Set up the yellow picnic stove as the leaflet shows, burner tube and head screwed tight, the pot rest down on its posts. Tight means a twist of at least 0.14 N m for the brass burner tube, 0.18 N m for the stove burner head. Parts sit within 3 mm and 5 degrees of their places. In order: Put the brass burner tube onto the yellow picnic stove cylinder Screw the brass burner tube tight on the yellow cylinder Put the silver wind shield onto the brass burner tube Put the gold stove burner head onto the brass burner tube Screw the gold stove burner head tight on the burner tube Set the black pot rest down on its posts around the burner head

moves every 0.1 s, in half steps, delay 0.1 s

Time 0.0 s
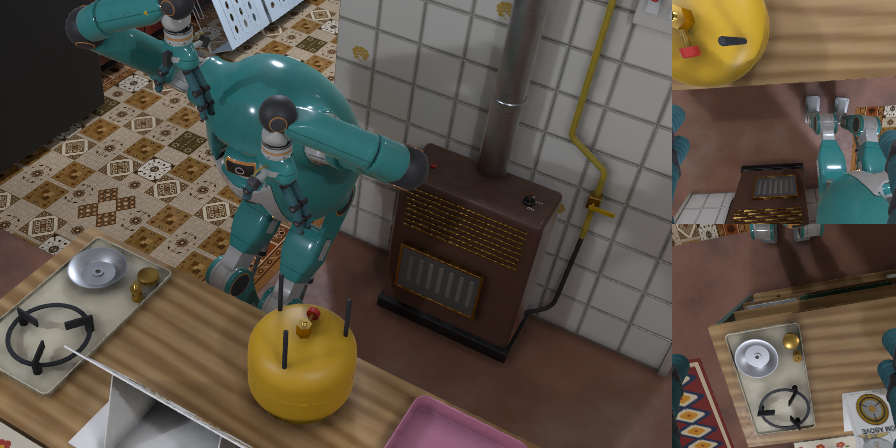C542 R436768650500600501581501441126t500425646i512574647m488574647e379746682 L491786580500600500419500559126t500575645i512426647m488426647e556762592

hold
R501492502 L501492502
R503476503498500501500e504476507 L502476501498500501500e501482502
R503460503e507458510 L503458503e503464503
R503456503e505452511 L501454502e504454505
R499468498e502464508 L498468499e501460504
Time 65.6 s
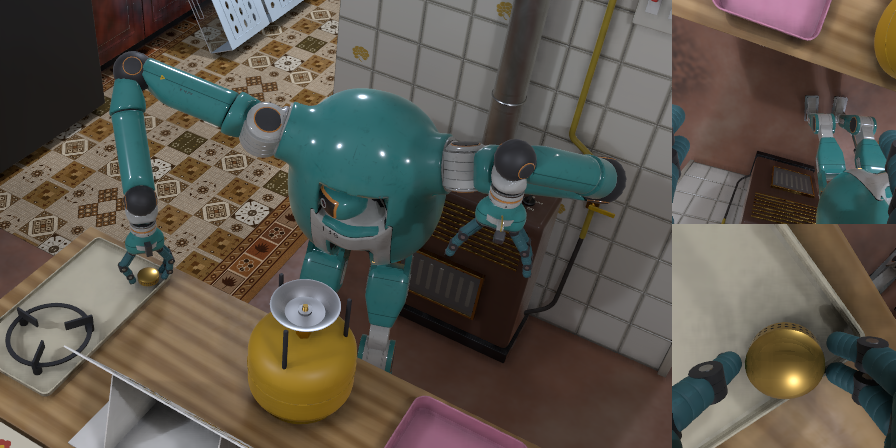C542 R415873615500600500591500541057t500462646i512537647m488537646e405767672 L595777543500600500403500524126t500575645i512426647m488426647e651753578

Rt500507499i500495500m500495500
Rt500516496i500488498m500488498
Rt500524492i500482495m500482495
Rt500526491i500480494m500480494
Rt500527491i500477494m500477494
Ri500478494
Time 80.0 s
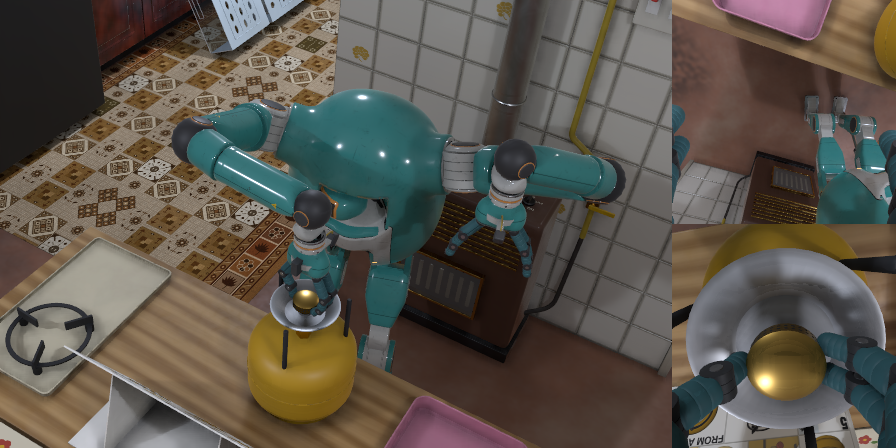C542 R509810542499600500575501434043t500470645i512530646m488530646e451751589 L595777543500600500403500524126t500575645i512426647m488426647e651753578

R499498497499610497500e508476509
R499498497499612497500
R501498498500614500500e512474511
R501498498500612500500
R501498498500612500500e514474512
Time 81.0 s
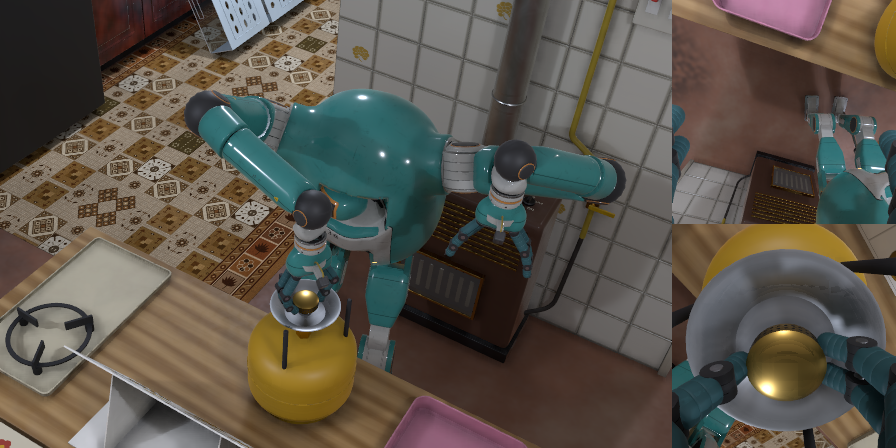C542 R510810542500600500406500467043t500470645i512530646m488530646e458739594 L595777543500600500403500524126t500575645i512426647m488426647e651754578

R500498500500524500500
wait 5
R499496502
hold
hold
R500496500500498500500t500514497i500489498m500489498
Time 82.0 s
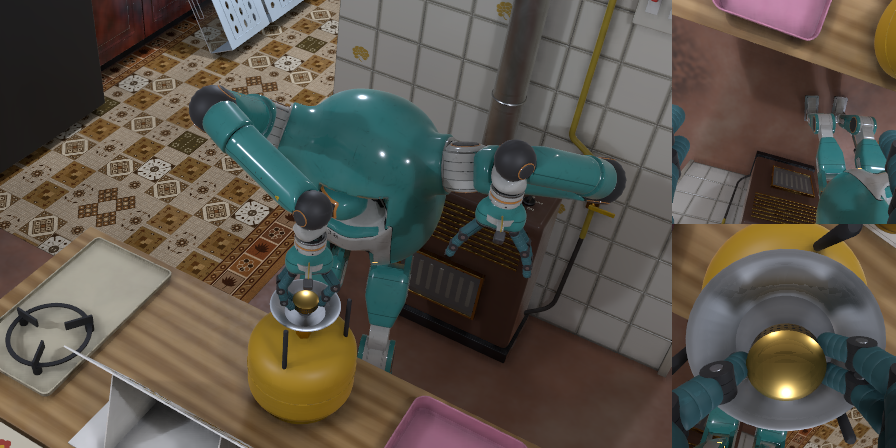C542 R510810542499600500400499496043t500470645i512530646m488530646e460736595 L595777542500600500403500524126t500575645i512426647m488426647e651753578

R500496500500494500500t500499500i500499500m500499500
R500496500500488500500t500498500i500501500m500501500
R499496502500476500500t500498500i500503500m500502500
R501498503500442500500t500498500i500503500m500503500
R501502503500408500500e483518493
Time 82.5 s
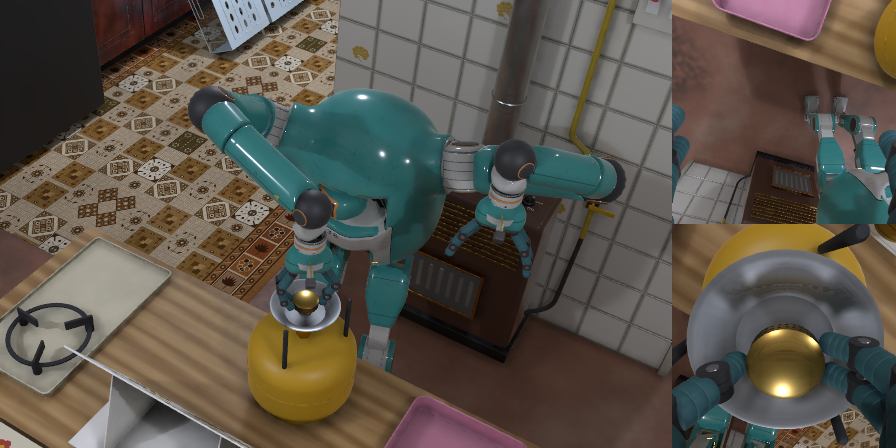C542 R510810542500600500401500486048t500467645i512532647m488533647e459737595 L595777543500600500403500524126t500575645i512426647m488426647e651753578

R498502499500392500500
R498500499499388502500t500499500i500501500
R498502499499390502500t500498500e487522490
R500500500500388500500i500501500
R499500502502388501500
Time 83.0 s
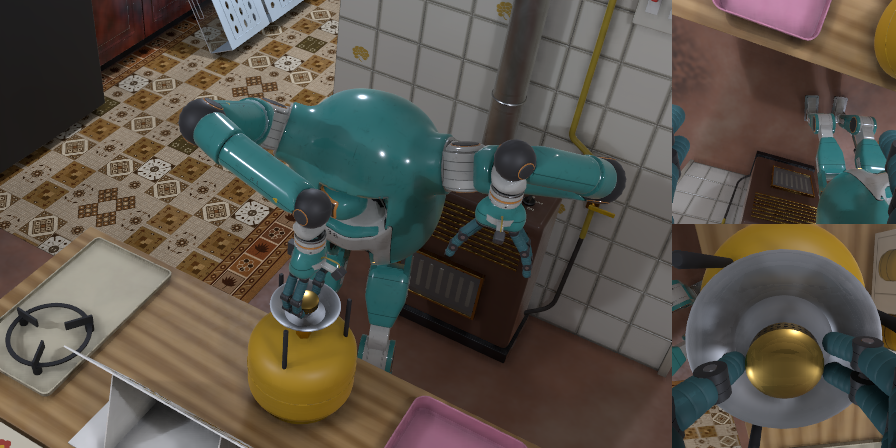C542 R509810542500600500454500411052t500465645i512534647m488534647e455743592 L595777543500600500403500524126t500575645i512426647m488426647e651753578

R497500501501388503500e489522491
R498500499499388502500
R500500500500388500500e492518493
R500502500502388501500
R500500500500388500500
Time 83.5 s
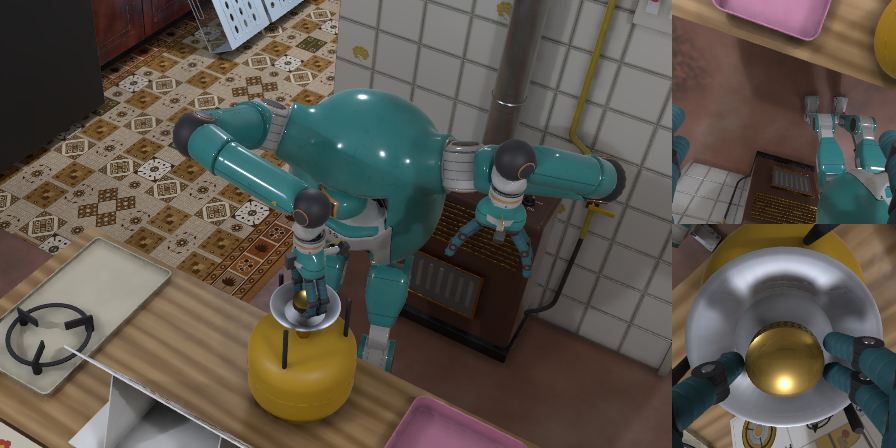C542 R509810542500600500553500415053t500464645i512534647m488534647e452749590 L595777543500600500403500524126t500575645i512426647m488426647e651753578

R500500500500388500500e492520493
R498500499499388502500
R501500498499388502500
R501502498501390503500e499516493
R501500498502388501500
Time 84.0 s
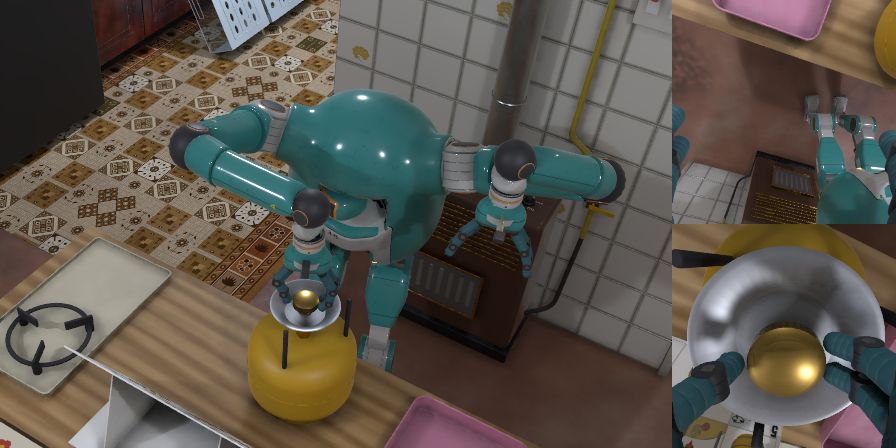C542 R509810542500600500600500504053t500464645i512534647m488534647e450755587 L595777543500600500403500524126t500575645i512426647m488426647e651754578

R500498500500388500500
R500502500500390500500e497518494
R501500498499388502500
R501500498499388502500e501514494
R500502500500388500500
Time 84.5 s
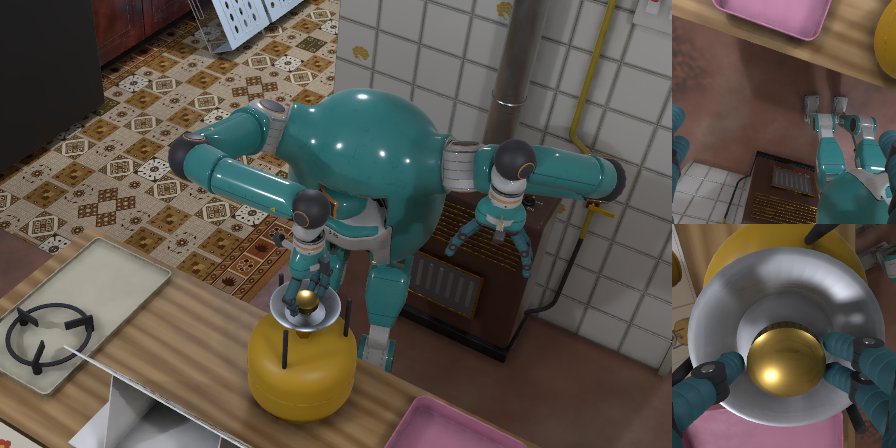C542 R509809542500600500547500588053t500464645i512534647m488534647e450760586 L595777543500600500403500524126t500575645i512426647m488426647e651753578

R502500501500388500500e501514494
R502500501499396502500
R500500500500434500500
R500500500500476500500
hold
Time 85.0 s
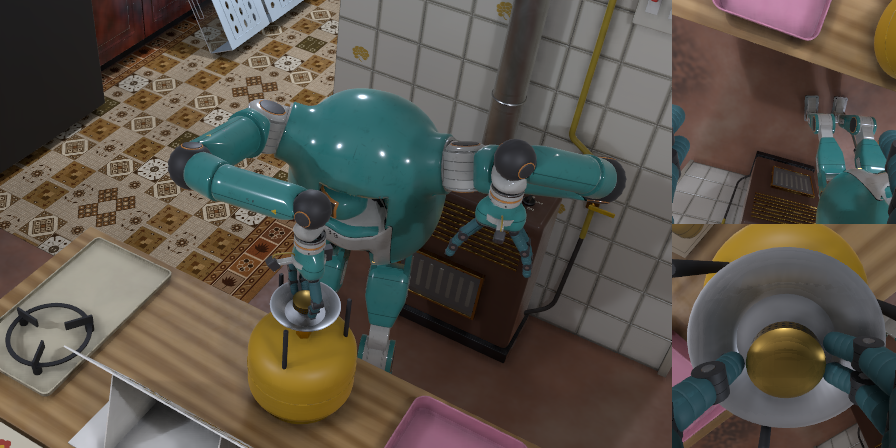C542 R510810542500600500460500592053t500464645i512534647m488534647e449764584 L595777543500600500403500524126t500575645i512426647m488426647e651753578

R500500500
hold
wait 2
R498502499
hold
hold
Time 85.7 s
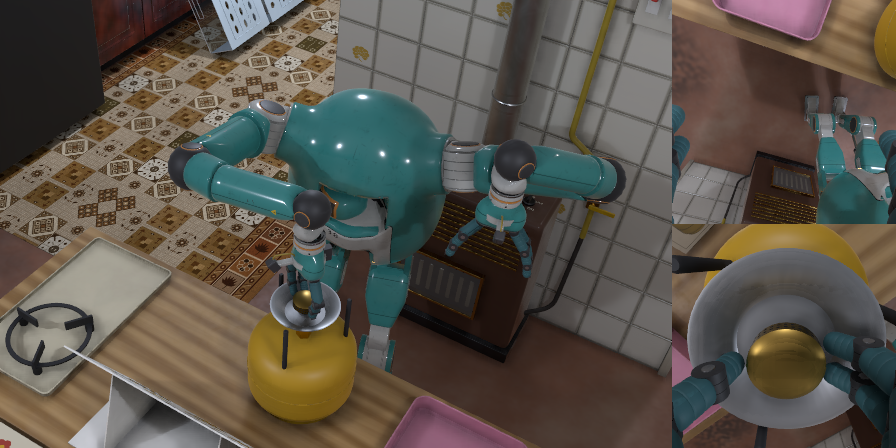C542 R510810541500600500459500591053t500464645i512534647m488534647e449764584 L595777543500600500403500524126t500575645i512426647m488426647e651753578

hold
R500500500500502500500t500505500i500495500m500495500
R500500500500504500500
R500500500500506500500t500505500i500495500m500495500
R500500500500508500500t500505500i500499500m500501500
R500500500500510500500t500509498i500493498m500492498
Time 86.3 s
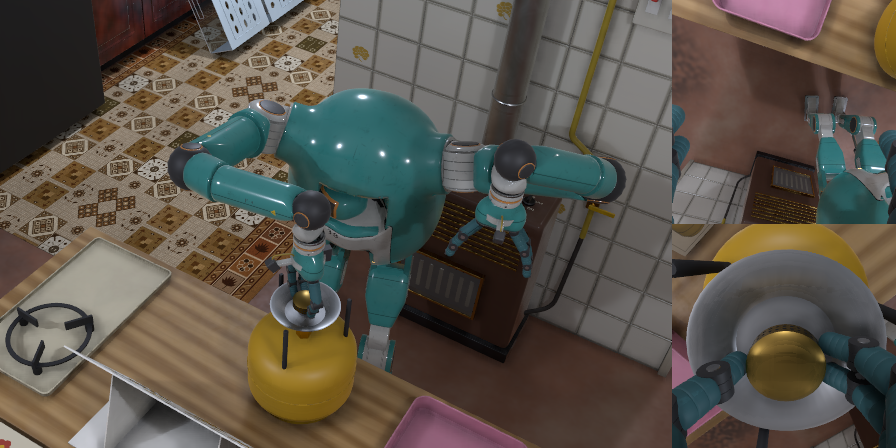C542 R509810542500600500461500592047t500468645i512531647m488532647e449764584 L595777543500600500403500524126t500575645i512426647m488426647e651753578

R500500500500520500500t500519494i500485496m500484496
R500500500500554500500t500527490i500478493m500477493e502484504
R500500500500590500500i500479494m500478494
R500498500501608498500i500478494m500478494
R500498500501612498500t500526491e500486504
